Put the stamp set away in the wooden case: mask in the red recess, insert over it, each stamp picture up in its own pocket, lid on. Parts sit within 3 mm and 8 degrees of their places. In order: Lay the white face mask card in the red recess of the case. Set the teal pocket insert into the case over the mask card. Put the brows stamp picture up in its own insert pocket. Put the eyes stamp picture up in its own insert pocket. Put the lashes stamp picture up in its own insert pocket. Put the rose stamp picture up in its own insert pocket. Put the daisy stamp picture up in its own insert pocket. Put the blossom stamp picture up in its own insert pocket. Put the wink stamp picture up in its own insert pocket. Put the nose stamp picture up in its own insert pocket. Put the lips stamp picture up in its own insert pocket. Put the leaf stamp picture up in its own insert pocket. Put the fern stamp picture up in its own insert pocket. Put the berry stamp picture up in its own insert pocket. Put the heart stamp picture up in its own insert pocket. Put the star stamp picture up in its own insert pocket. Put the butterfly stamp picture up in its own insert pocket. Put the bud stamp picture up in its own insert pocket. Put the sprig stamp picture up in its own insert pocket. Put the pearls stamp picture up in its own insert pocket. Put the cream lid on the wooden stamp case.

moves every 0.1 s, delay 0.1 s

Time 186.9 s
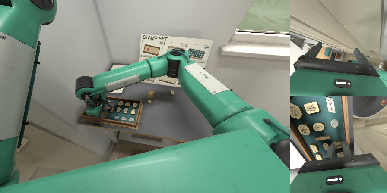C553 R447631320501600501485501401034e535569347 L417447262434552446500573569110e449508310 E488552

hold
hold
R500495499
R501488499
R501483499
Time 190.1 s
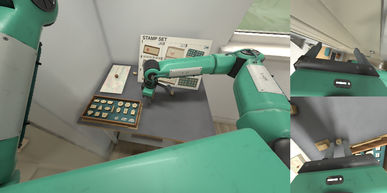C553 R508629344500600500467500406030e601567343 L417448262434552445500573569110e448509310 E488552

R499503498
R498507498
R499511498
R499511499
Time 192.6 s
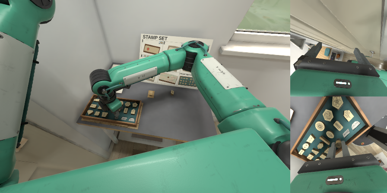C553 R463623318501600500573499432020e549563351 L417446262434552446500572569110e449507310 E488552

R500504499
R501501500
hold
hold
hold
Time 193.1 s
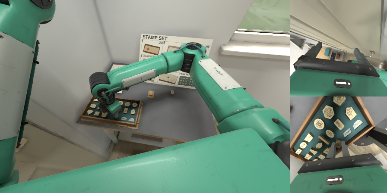C553 R463625317500600500573500432019e549564351 L417446262434552446500573569110e448507310 E488552

hold
hold
R502500499
hold
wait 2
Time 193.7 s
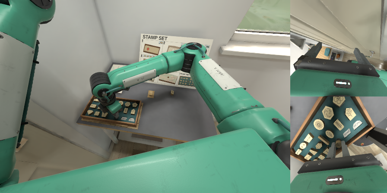C553 R463625317500600500573500432019e549564351 L417446262434552445500573569110e448507310 E488552

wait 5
R500501499
R499503499
R499505498500499500500
R500507498
R500508499
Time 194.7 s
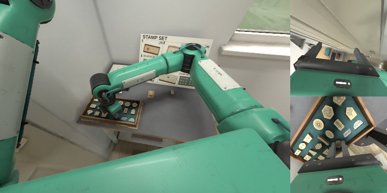C553 R463627317500600500574499432019e549566351 L417446262434552446500573569110e448507310 E488552

R500507500
R500506499
R501504499
R501502499
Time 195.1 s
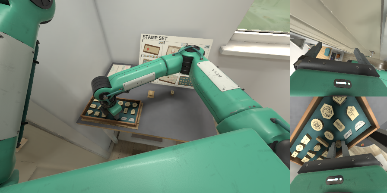C553 R463630317500600500574500432019e549567350 L417446262434552445500573569110e448507310 E488552

hold
hold
R500499499500500500510
R500499499500500500507
hold
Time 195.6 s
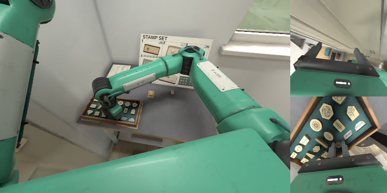C553 R463630317500600500574500433029e549567350 L417446262434552446500572569110e448507310 E488552

hold
R500498499
R500492499
R500485499
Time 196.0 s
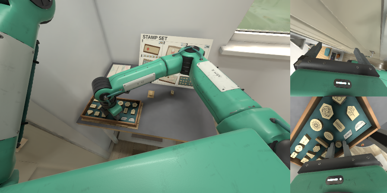C553 R463629317500600500574500433026e549567350 L417446262434552445500573569110e448507310 E488552

R500482499
R501482500
R504489502
R510496504500499500500
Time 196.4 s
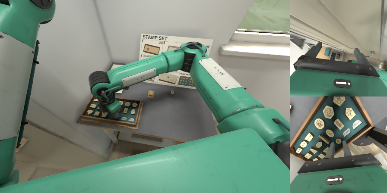C553 R464622318500600500574500433026e550563351 L417446262434552446500572569110e448507310 E488552

R523499511500496501500
R536499519500494501500
R548499525501493500500
R555500529501492500500
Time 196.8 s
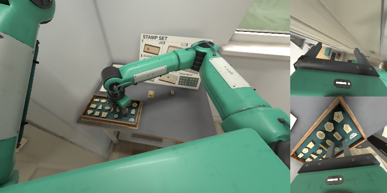C553 R478622325500600500579500438026e567563351 L417446262434552445500573569110e448507310 E488552

R557500529500491500500
R558500530500491499500e565495487
R556500529500491499500e561494483
R556499530500491500500
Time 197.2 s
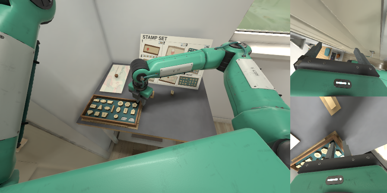C553 R505624340499600500587501451026e595563346 L417448262434552446500572569110e448509310 E488552

R556500529500491500500
R556500529501492499500
R556501530501492499500
R555503529500491499500
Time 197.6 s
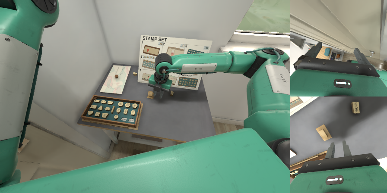C553 R529625353499600500593501463026e618563334 L417448262434552445500573569110e448509311 E488552

R550508526500492500500
R541511522501493500500
R527510515501495499500
R514506507
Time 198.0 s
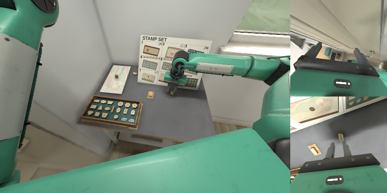C553 R544629361499600500596501471026e629564324 L417448262434552445500573569110e448509311 E488552

hold
hold
R499499499500500500500
hold
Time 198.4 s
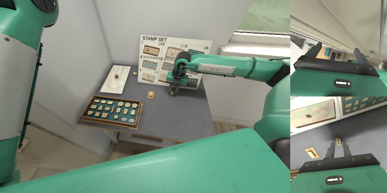C553 R546630362499600500596501471026e630564324 L417448262434552445500573569110e448509311 E488552

hold
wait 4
R499502499
R499507499500499499500
R499510499
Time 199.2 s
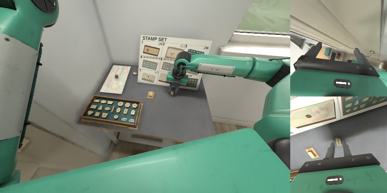C553 R545631362500600500596500472026e630565324 L417448262434552445500573569110e448509311 E488552

R500511499
R500508498
R500504498500500500484
hold
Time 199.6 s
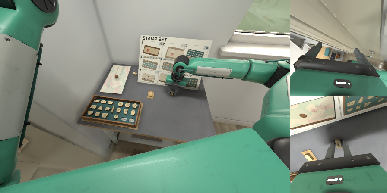C553 R546635362500600500596500472026e629566324 L417448262434552445500573569110e448509311 E488552

hold
R499499500
R498498499
R496494497501502500495
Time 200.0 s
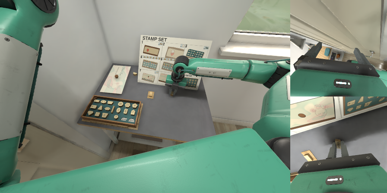C553 R545635362500600499596500472015e629566324 L417448262434552445500573569110e448509311 E488552

R492488494501505500504
R481476488500510500500
R469468480499517500500
R458472473500523500500
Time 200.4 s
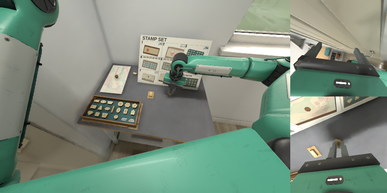C553 R538627357500600500590500457015e626564328 L417448262434552445500573569110e448509311 E488552

R451482469500527500500e466494526
R449492467499528500500e459497528
R449497467499529500500
R449499466500530500500
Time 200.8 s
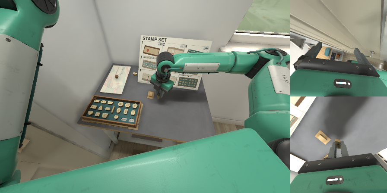C553 R517622344500600500566499425015e609563339 L417448262434552445500573569110e448509311 E488552

R448499466500530500500
R448500466500529500500
R449499467500529500500
R449499467500529501500e441503514
